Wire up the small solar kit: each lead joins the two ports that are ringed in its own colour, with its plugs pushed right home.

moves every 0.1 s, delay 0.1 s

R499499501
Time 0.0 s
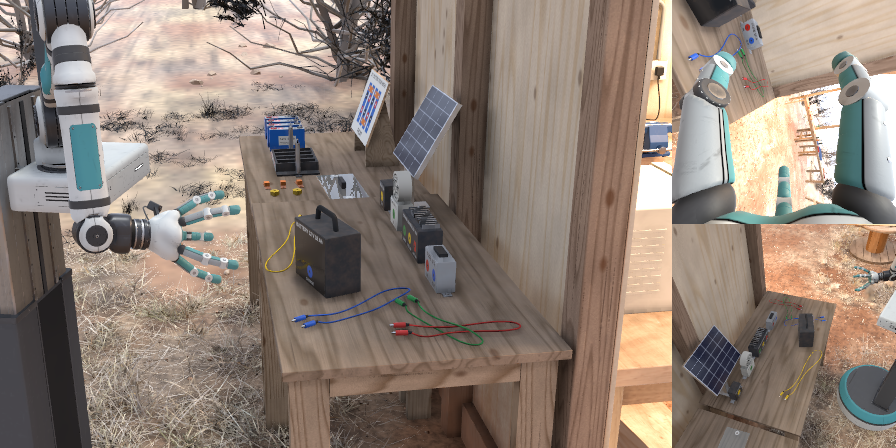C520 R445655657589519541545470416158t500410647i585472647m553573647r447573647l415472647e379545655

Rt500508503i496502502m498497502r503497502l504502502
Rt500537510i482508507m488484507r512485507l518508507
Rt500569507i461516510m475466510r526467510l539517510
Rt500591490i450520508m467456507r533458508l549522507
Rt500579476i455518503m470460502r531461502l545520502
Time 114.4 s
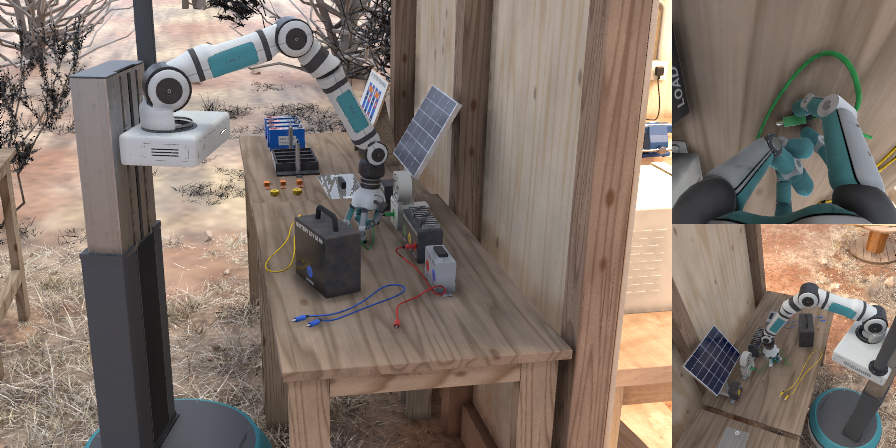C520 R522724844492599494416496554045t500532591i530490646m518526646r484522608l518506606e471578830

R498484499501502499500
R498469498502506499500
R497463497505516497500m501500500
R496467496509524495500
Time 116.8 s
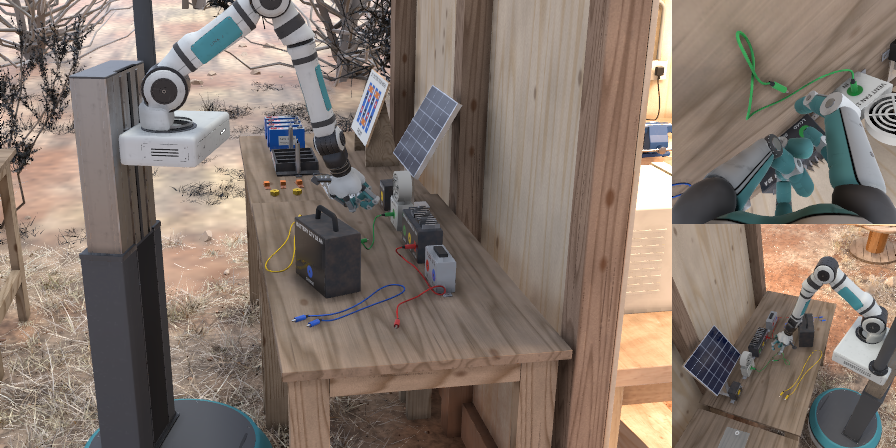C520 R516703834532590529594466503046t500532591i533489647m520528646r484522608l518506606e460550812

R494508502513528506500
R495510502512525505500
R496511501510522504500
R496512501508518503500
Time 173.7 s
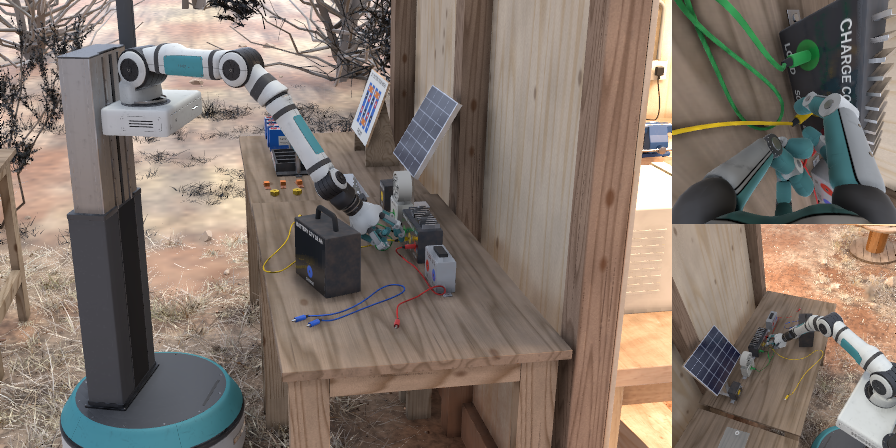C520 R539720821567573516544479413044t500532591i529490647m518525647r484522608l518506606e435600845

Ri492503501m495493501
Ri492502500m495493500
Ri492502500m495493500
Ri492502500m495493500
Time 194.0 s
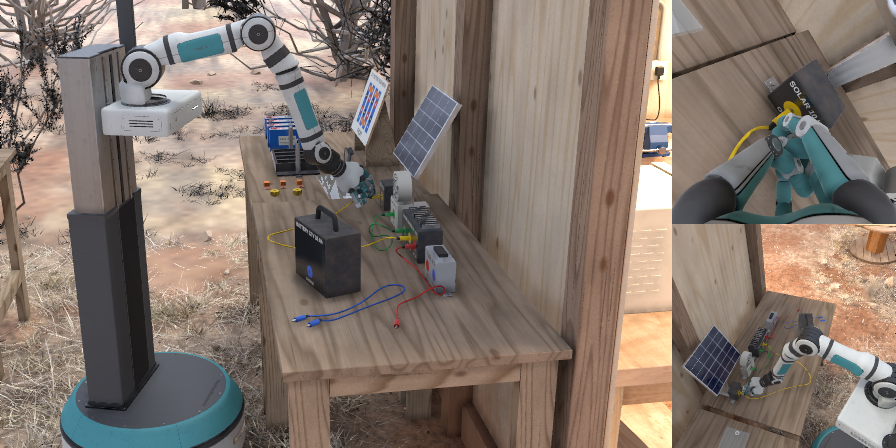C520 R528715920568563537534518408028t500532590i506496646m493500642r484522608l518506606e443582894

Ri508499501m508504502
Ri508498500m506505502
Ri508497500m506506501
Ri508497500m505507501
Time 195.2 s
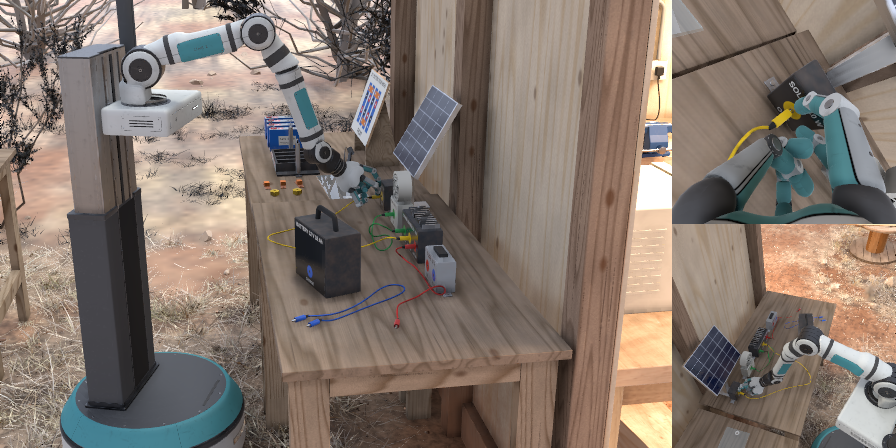C520 R528714920567564537534519408040t500532591i532489647m515521645r484522608l518506606e443582894

R498487490499493511500
R498489491499495509500
R497494494499497505500
hold
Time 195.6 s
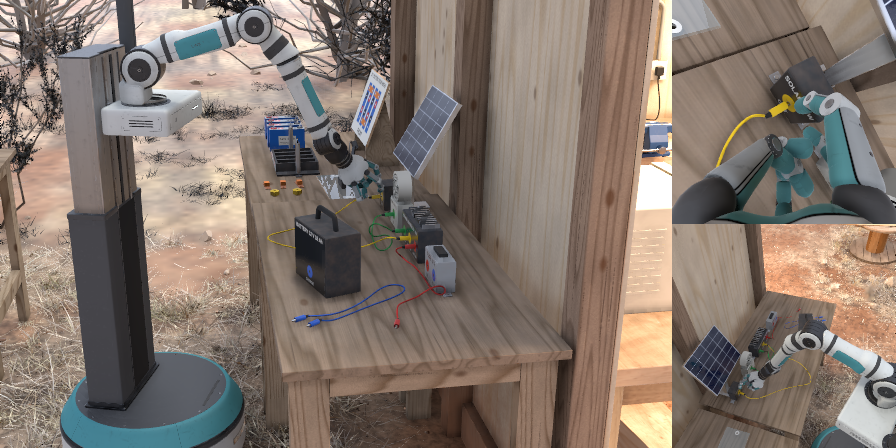C520 R527710917554573541539522411046t500532590i533489647m520528647r484522608l518506606e441576889

R498499499
hold
hold
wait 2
R496507505501501496500
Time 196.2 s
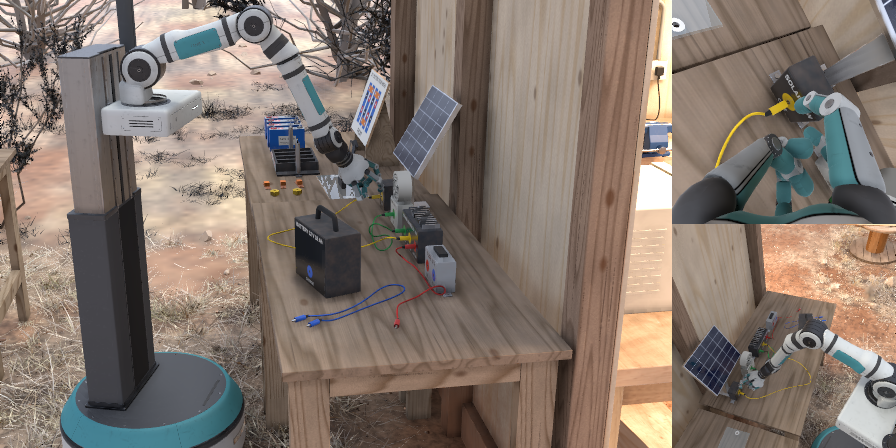C520 R527710916553574542539522411047t500532591i533489647m521528647r484522608l518506606e441576889

R493515509501503492500
R492519510501504491500
R492517509502504490500
R493516508502504491500
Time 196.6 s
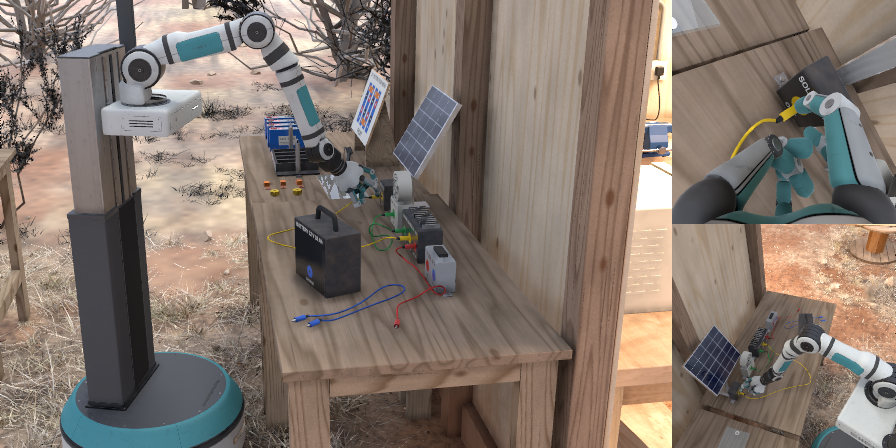C520 R525716920562567540538520409046t500532590i533489647m521528647r484522608l518506606e443580892

R494513506501504493500
R496507503500502495500
hold
hold
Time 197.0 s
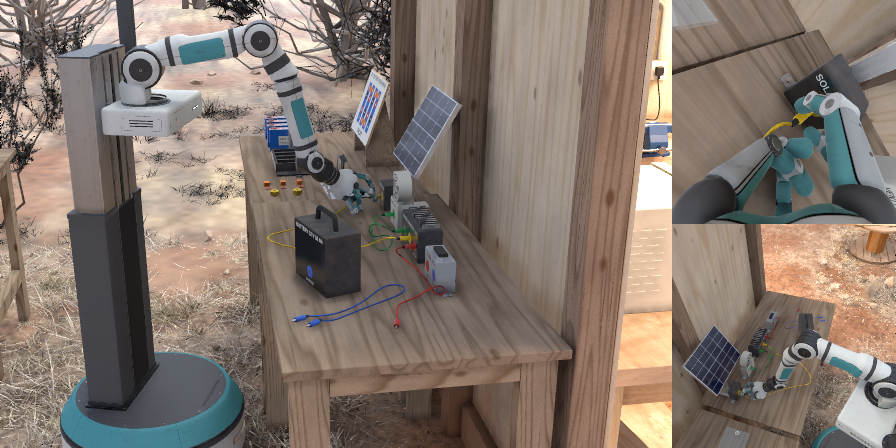C520 R524721922570561538536517408047t500532591i533489647m521528647r484522608l518506606e444587895

hold
Ri492503501m495493501
hold
Ri492503501
Ri492503501m495493501
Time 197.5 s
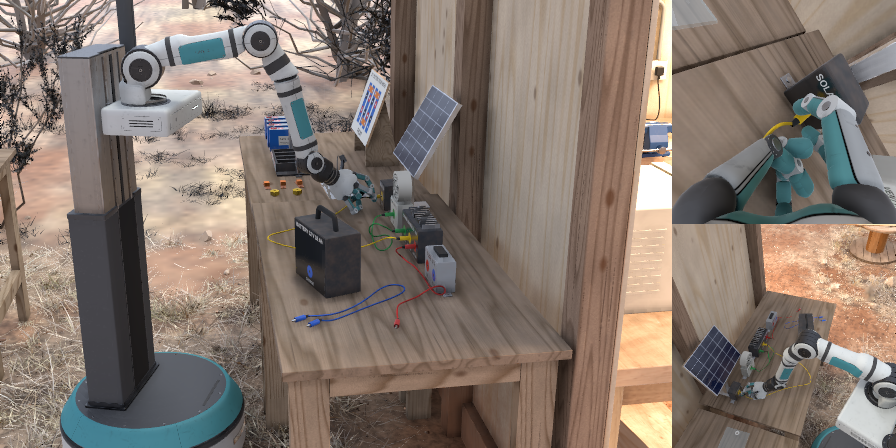C520 R524721922570561538536517408043t500532590i528491648m518524648r484522608l518506606e444587895

Ri492503500m495493500
Ri492502500m495493500
Ri492502500m495493500
Ri492503500m495493500
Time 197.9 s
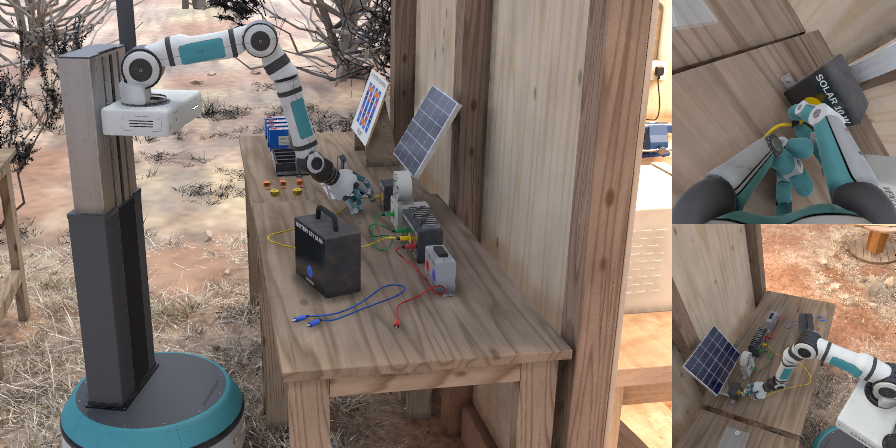C520 R524721922570561538536517408038t500532591i521493649m513517649r484522608l518506606e444587895

Ri492504499m495493499
Ri493505499m496492499
Ri491506497m497490498
Rm497487496
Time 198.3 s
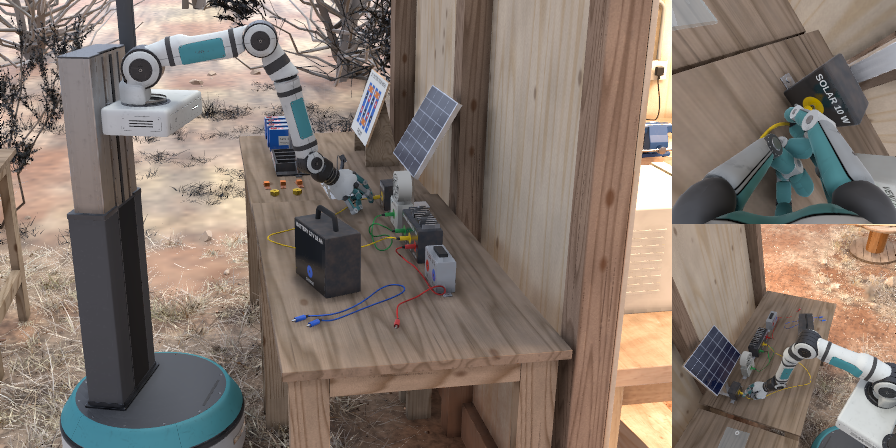C520 R523721922570561538536517408034t500532590i514494650m508513650r484522608l518506606e444587895

Rm497487494
R501497499501501499500
R504496499501502497500
R505495499501504495500
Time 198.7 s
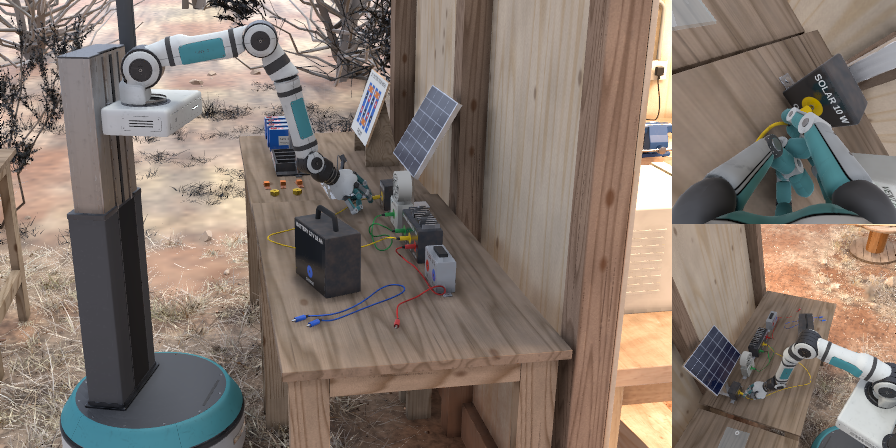C520 R524720922570560538535518408031t500532590i511492650m505510649r484522608l518506606e444587895

R506495499501505493500
R507496500501505493500i501508500m503492497
R508496500501504495500i504508501m505493499
Ri507508502m507495500
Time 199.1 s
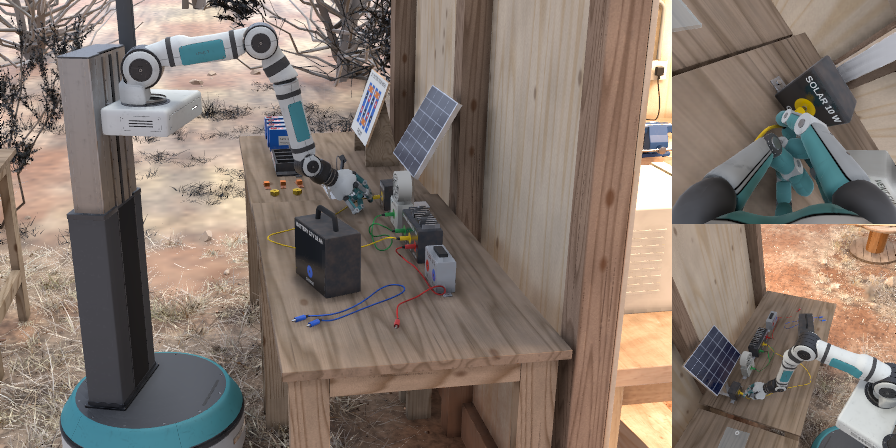C520 R525719922577554535531516406029t500532591i504490647m499508646r484522608l518506606e444589897

R506497499500501498500i509508503m509496501
Ri510508504m509497502
Ri511507504m510497502
hold
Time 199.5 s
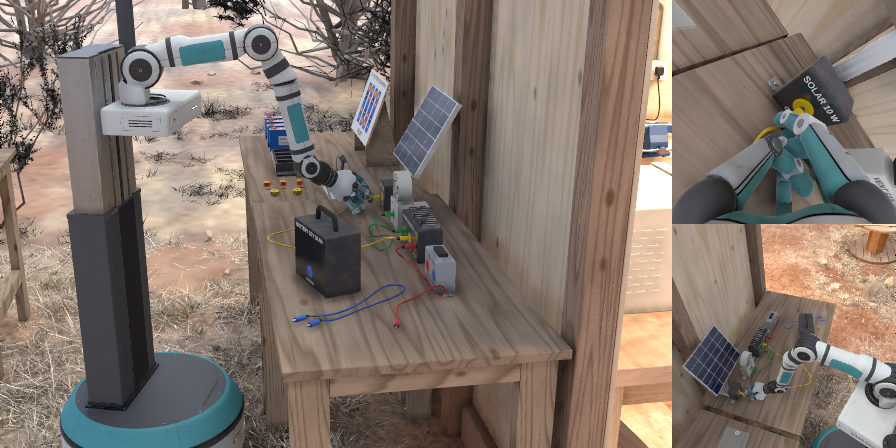C520 R526720922578553533530516406029t500532591i503490646m498508646r484522608l518506606e444590897

hold
R508494499
R510492498
R512491498
R513492499
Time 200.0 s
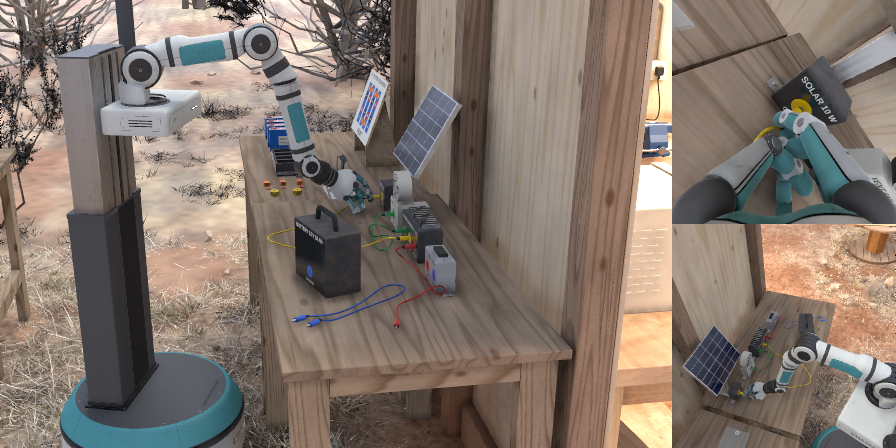C520 R526719922578553533530516406028t500532591i502489645m497507645r484522608l518506606e444590897

hold
hold
hold
R512494499
R514493499
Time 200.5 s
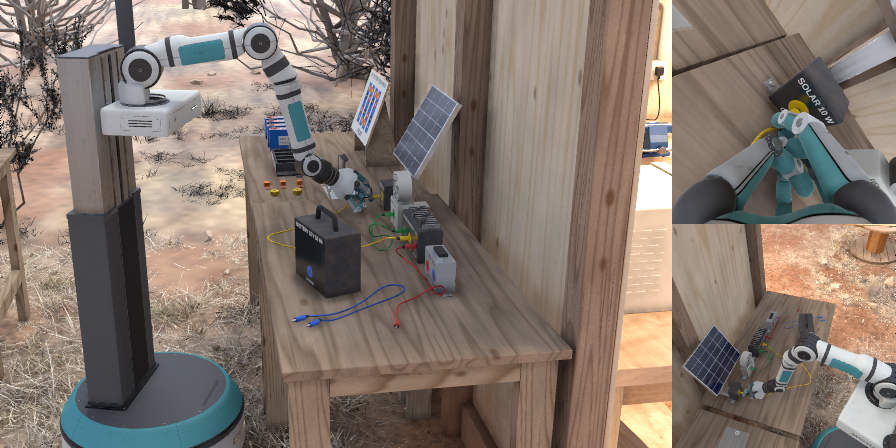C520 R527718922578553533530516406029t500532591i501488644m496506644r484522608l518506606e444589897

R515493499
R515493499
R512495499
hold
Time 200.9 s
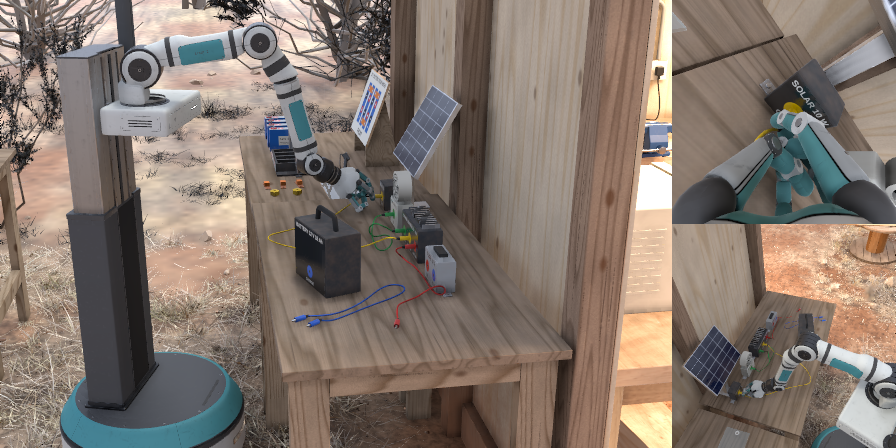C520 R529717921578553534530516406029t500532591i500487644m495506643r484522608l518506606e444589896

hold
R508497500
R504498500
R500499500
R498499499
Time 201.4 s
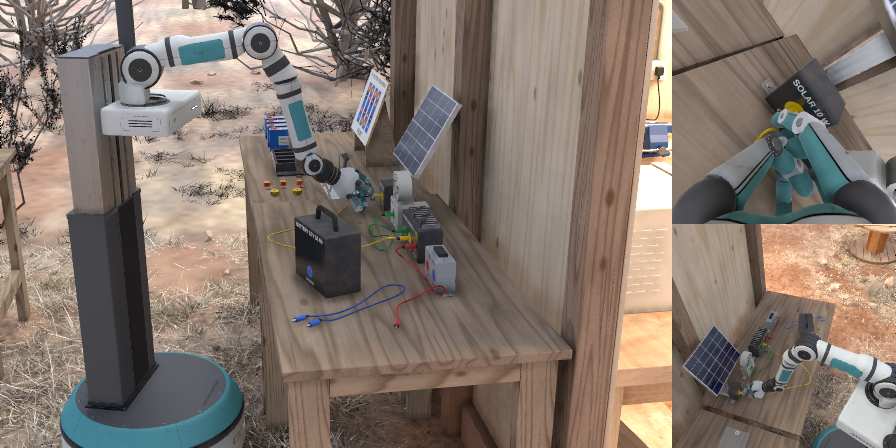C520 R528718921578553533530516406028t500532591i502488645m497507645r484522608l518506606e444589896

R496498499
R494499499i507508503m506495500
R493499499i503507501m503493498
R492499499i498506499m499492496
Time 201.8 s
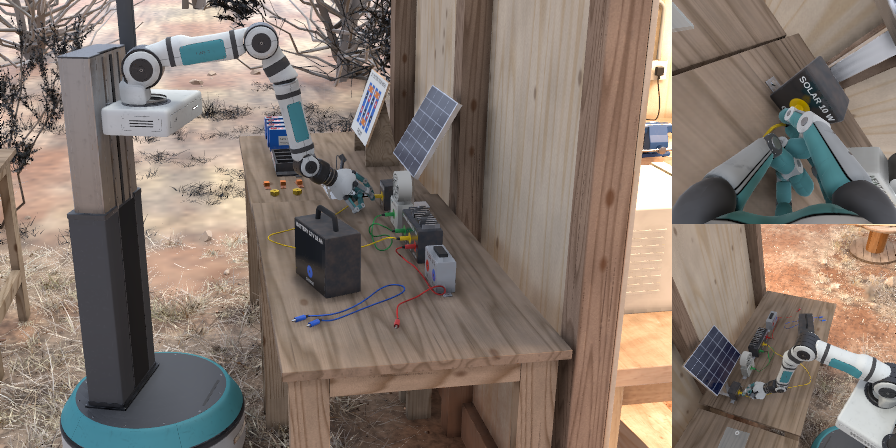C520 R526718921579552533530516406031t500532591i511491649m505510649r484522608l518506606e444589897

R493499499m499492496
Ri495504497m499494497
R497499499
hold
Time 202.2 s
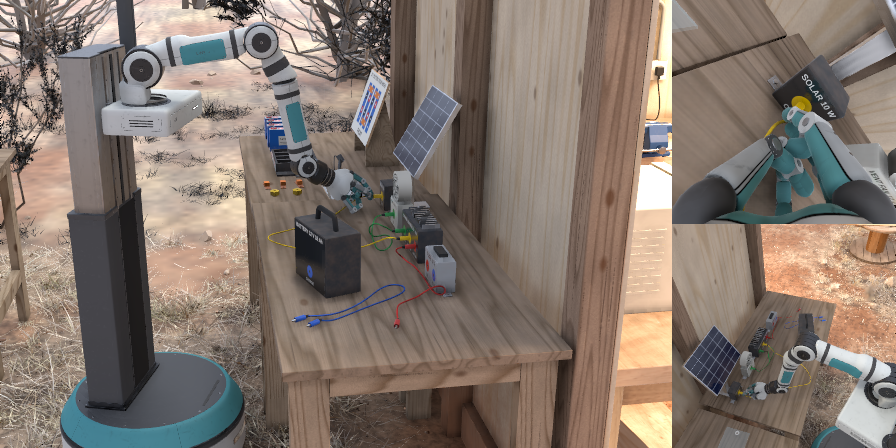C520 R524718921579552533529516406029t500532591i513492650m505508647r484522608l518506606e444589897

Ri508497501m505507501
Ri508499501
Ri509499501
Ri509499500m505507500
Ri508499500m505507500
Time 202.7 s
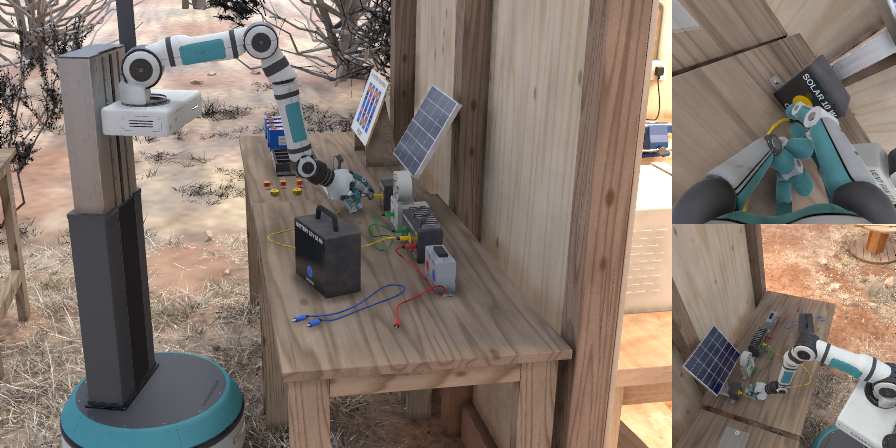C520 R524718921579552533529516406034t500532591i520491651m509514648r484522608l518506606e444589897

Ri508499500m505507500
Ri508499499m505506499
Ri508498499m505506499
Ri508498499m505506499
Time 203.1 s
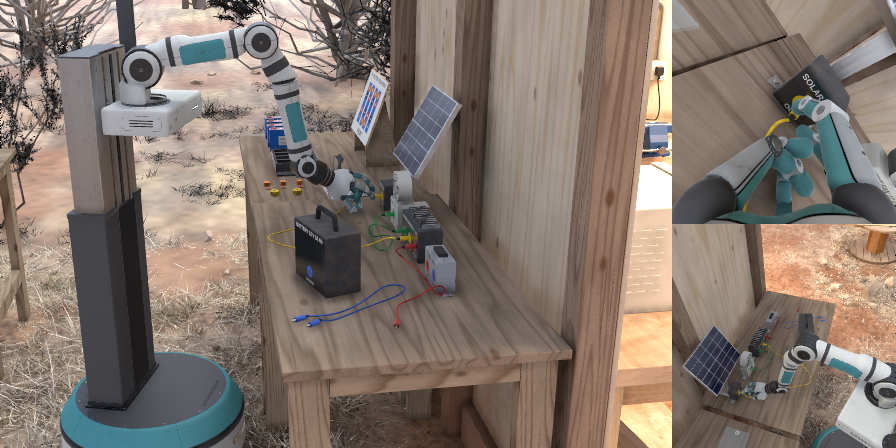C520 R524718921579552533529516406040t500532590i529490650m515521647r484522608l518506606e444589897

Ri505499498m505507500
Ri501500498
Ri499500497
hold
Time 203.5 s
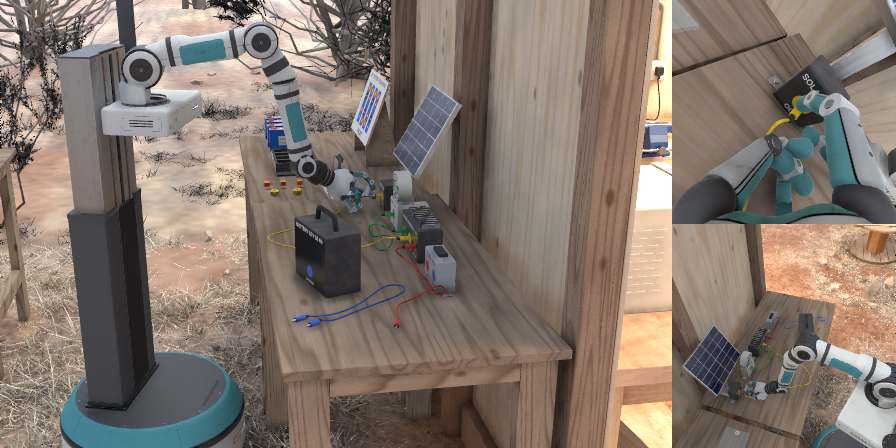C520 R524718921579552533529516406046t500532591i534489648m520528647r484522608l518506606e444589897

R498497498i499500499
R493486494499499500500
R488475490495498502500
R482475489487494505500
R477481491479488508500
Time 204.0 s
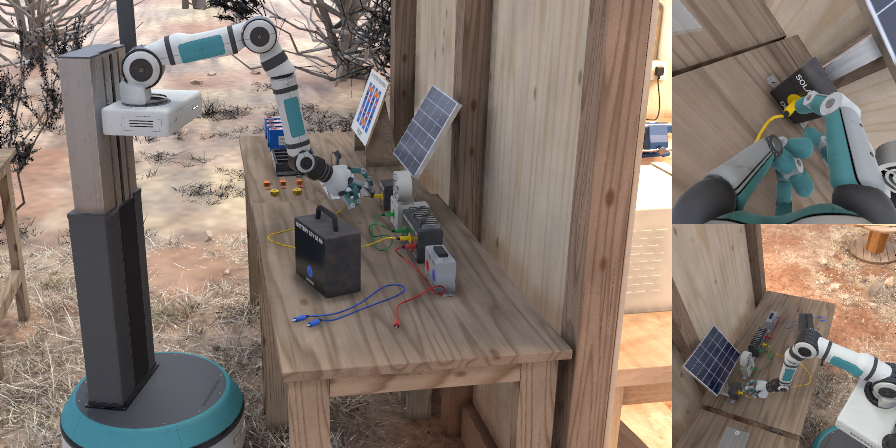C520 R521713919578554533531513406047t500532590i533489647m520528647r484522608l518506606e443582895

R474487492477482506500
R474492492479477502500
R477498492486473498500
R482500492493471495500
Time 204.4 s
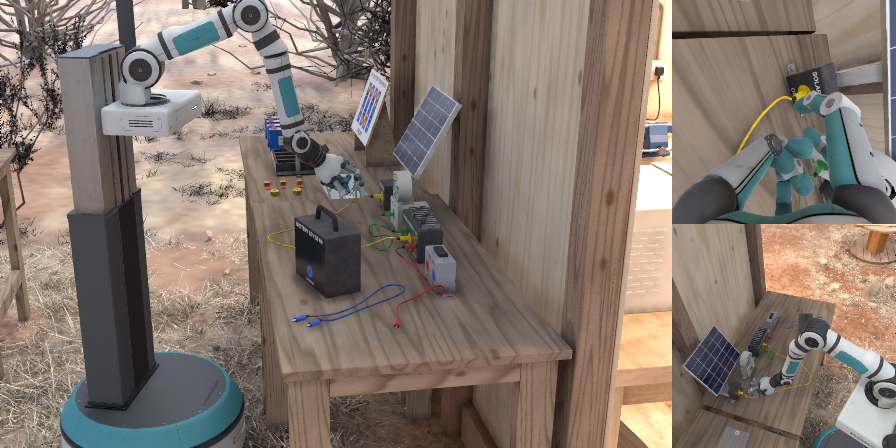C520 R511708915566568531553487416047t500532591i533489647m520528647r484522608l518506606e438568893

R487501493498471493500
R490501494501473492500
R491501495503477493500
R491500496503482494500
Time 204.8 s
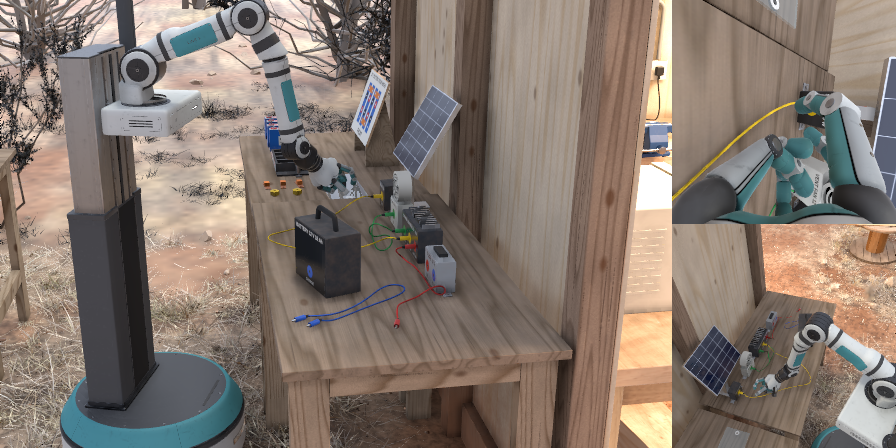C520 R505708913555565552581475446046t500532590i533489647m520528647r484522608l518506606e439571882

R494500497502490497500
hold
R499499500
hold
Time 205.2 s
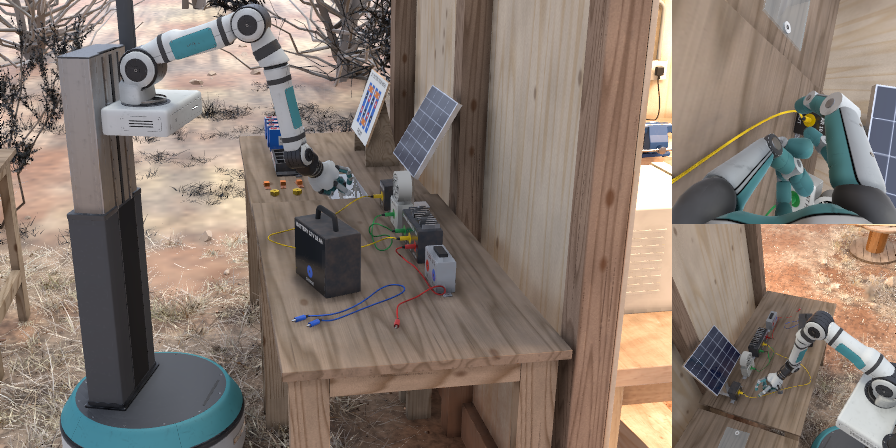C520 R502709912549561563587472460047t500532591i533489647m520528647r484522608l518506606e440574877

hold
B503495500
B510486500
B517475500
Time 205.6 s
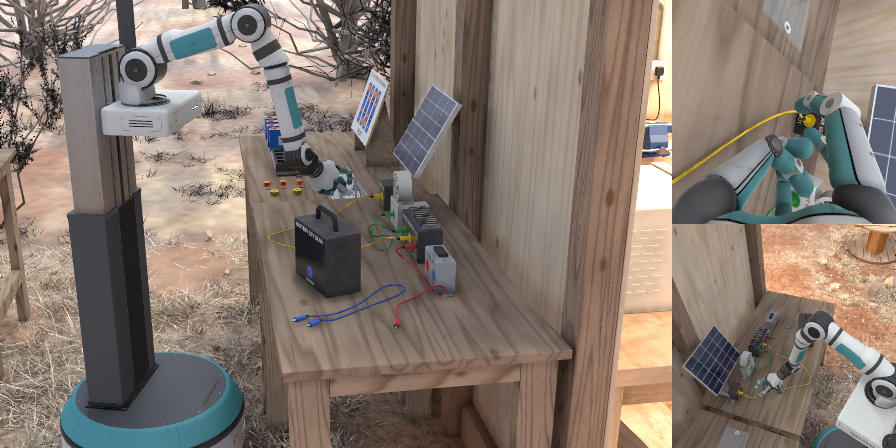C520 R503708912549561563587472460046t500532590i533489647m520528647r484522608l518506606e440574876

B523466500
B528459500
B532453500
B534449500
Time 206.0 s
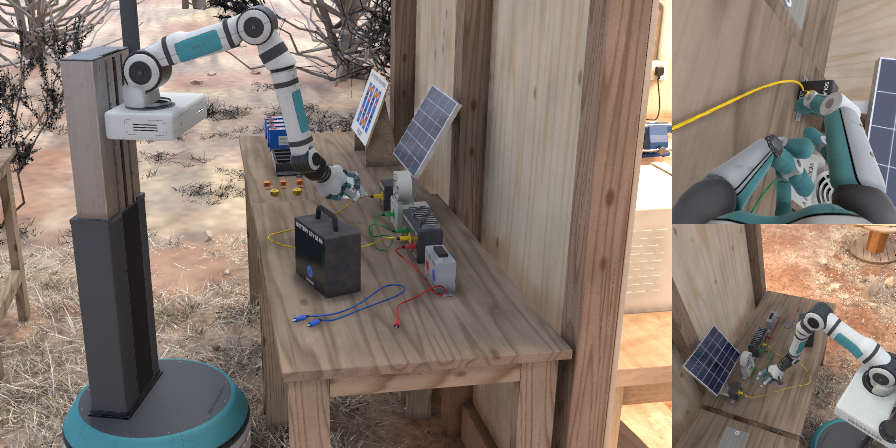C520 R510708897549561563587472459047t500532591i533489647m520528647r484522608l518506606e447574861

B536446499
B536446499
B535448500
B532452500
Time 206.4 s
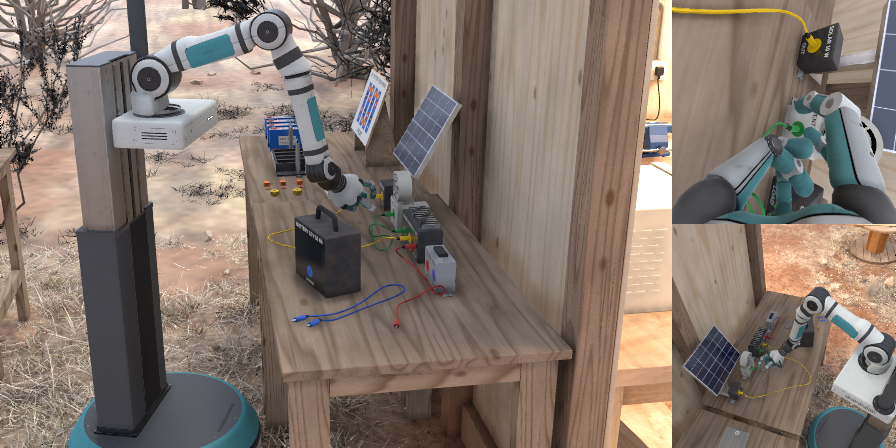C520 R522709871549561563587472459046t500532590i533489647m520528647r484522608l518506606e459574836

B529458500
B524465500
B518474500
B511483500
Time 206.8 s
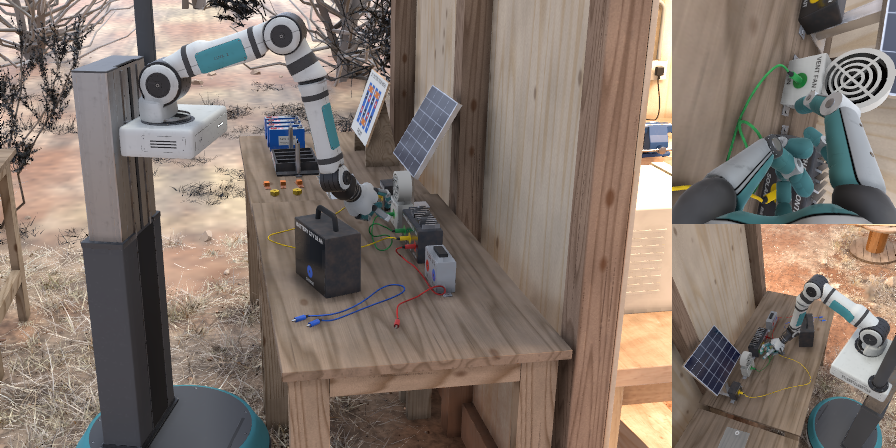C520 R531709850549560563587472459047t500532590i533489647m520528647r484522608l518506606e469574815

B505493500
hold
hold
hold
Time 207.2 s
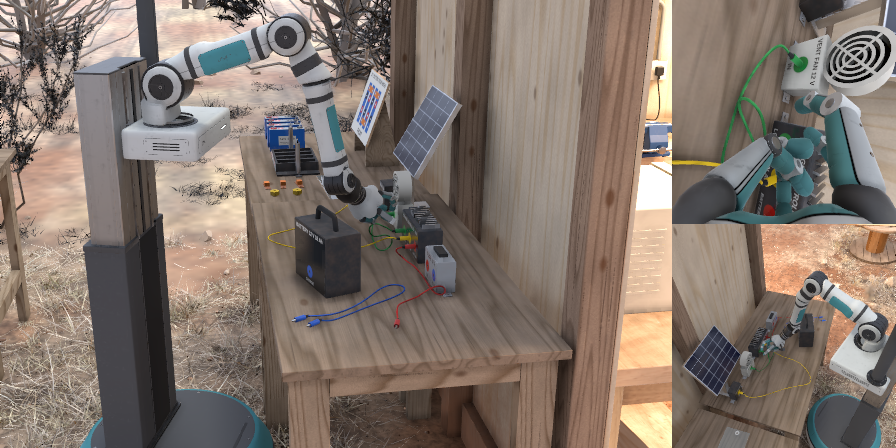C520 R533708846549560563587472459047t500532591i533489647m520528647r484522608l518506606e471574810

hold
hold
hold
hold
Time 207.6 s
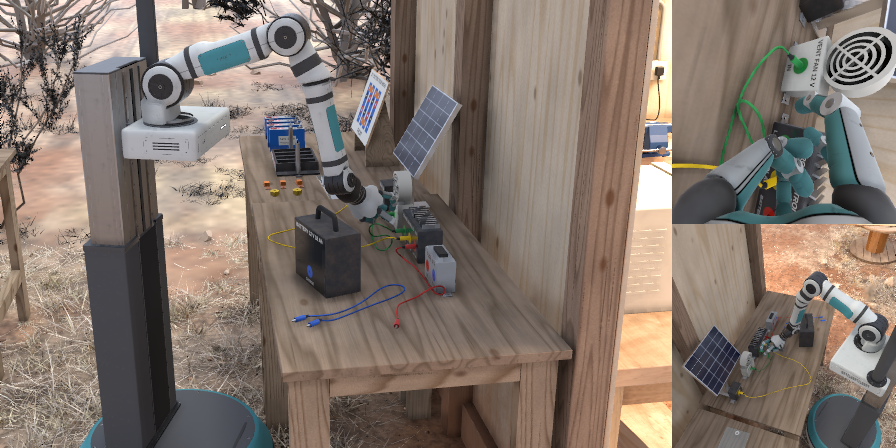C520 R534709846549561563587472459047t500532590i533489647m520528647r484522608l518506606e471574810

hold
R486494492497498500500
R472488484494496501500
R459481476492494501500
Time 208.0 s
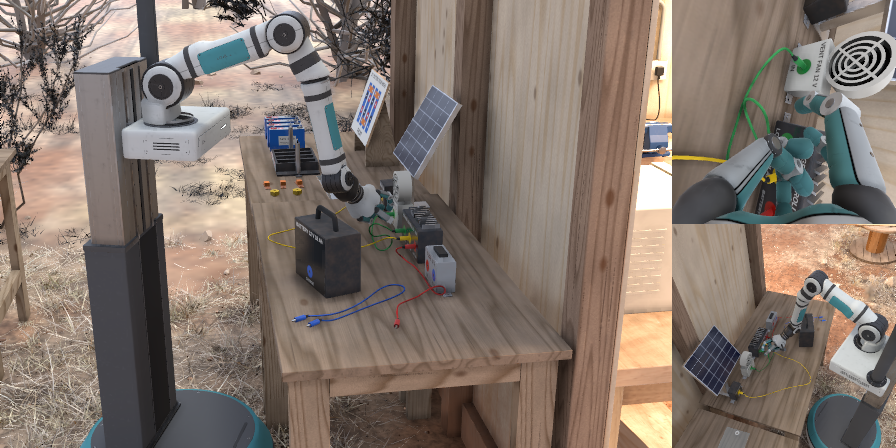C520 R530707844547563562588471462047t500532591i533489647m520528647r484522608l518506606e470572810

R451478471490492500500
R447476468488491499500
R447475467487489499500
R448475465487487498500
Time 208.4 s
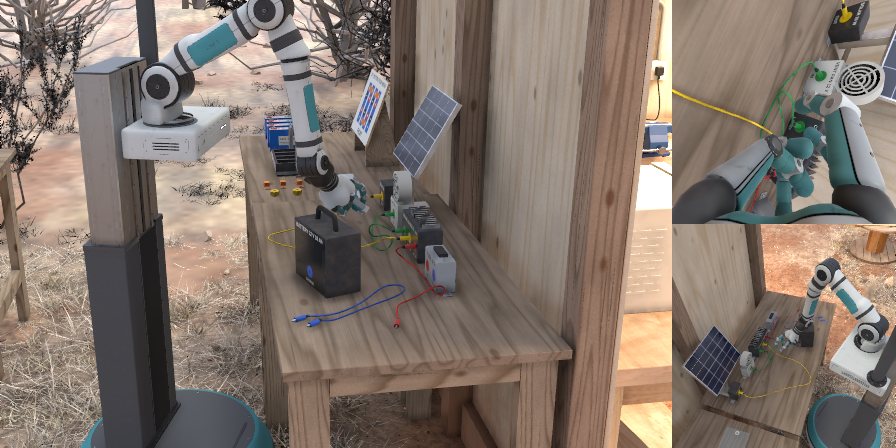C520 R509698831541572556591465478047t500532590i533489647m520528647r484522608l518506606e460557803

R449475463486486498500
R450477461484483497500
R451480460482480496500
R454484457481476496500
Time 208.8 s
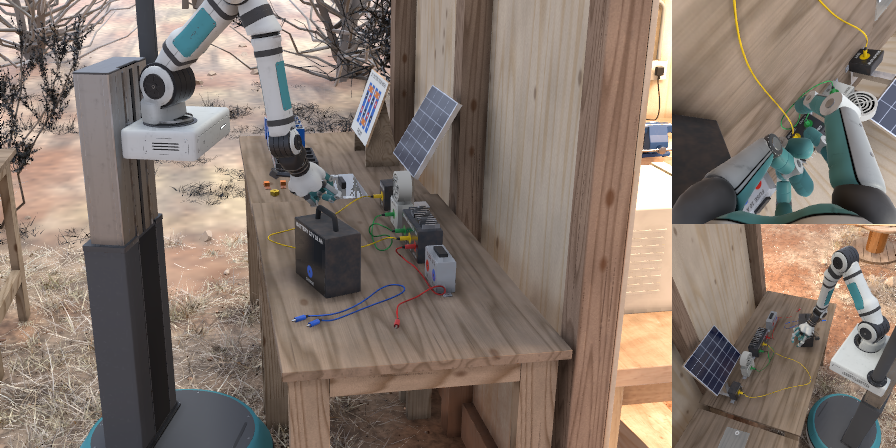C520 R487688814533581548591459507047t500532591i533489647m520528647r484522608l518506606e444541796

R457488454480473497500
R463493451480472498500
R469497449481471498500
R475500445482470499500
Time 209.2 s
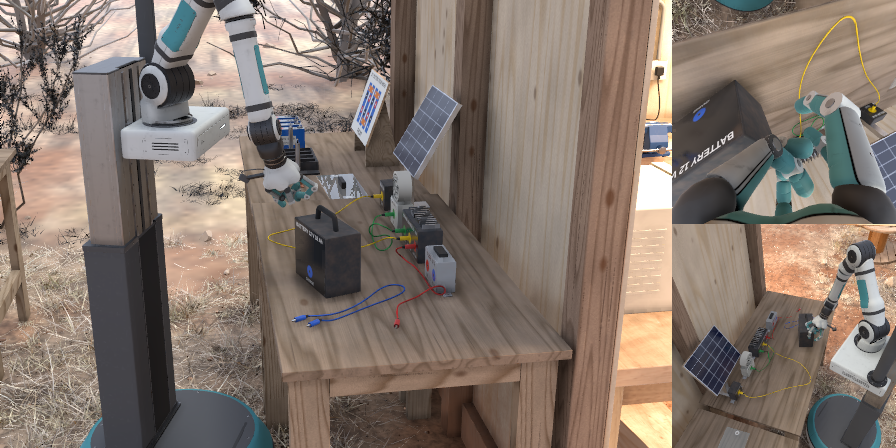C520 R470684794522592534576462552046t500532590i533489647m520528647r484522608l518506606e429532793

R480502442482469501500
R485503439483469502500
R490505438484469503500
R494506437485469504500
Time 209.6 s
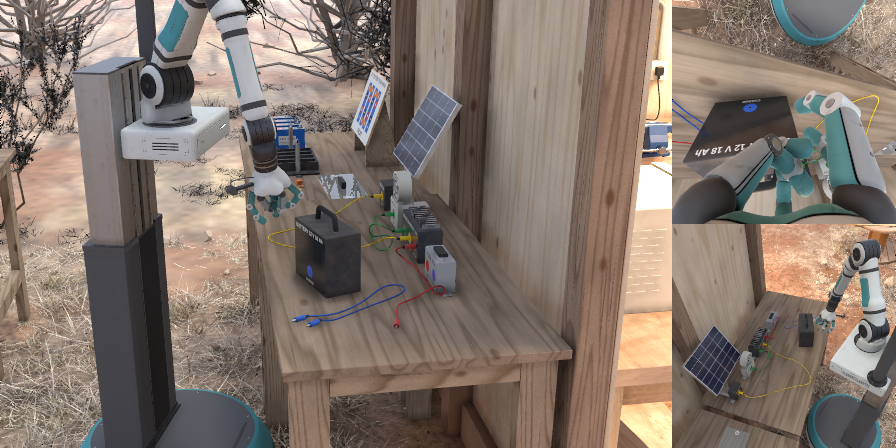C520 R463685772512597520548477585047t500532591i533489647m520528647r484522608l518506606e424532788

R498507438485468505500
R503509440487468507500
R507512444489468508500
R511515451491467510500
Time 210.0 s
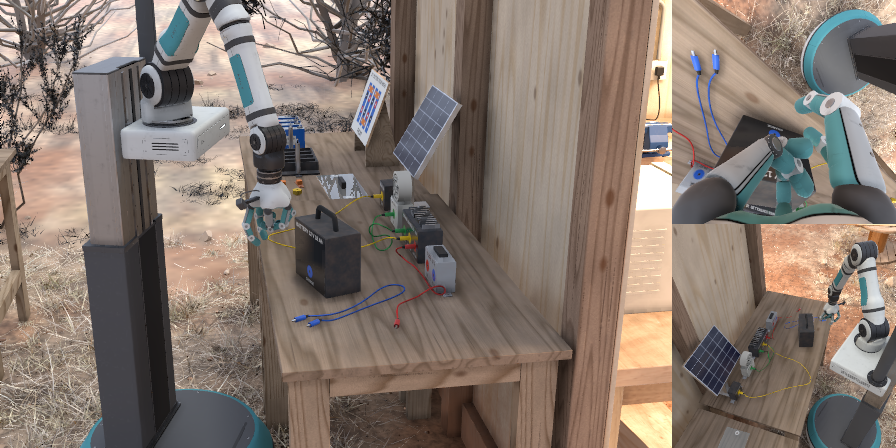C520 R462689745500600503504497600046t500532590i533489647m520528647r484522608l518506606e427537780

R515516458492467511500
R520519466494467512500
R524522473496468514500
R528525481497469515500
